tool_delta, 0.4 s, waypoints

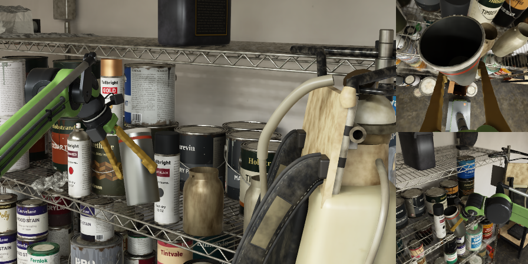R -143 353 1543, 47 80 37, 84 -28 -47, 78. Camera 1990, 0 17 99, 100 -1 0

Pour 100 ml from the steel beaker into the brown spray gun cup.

R495579502490489485491
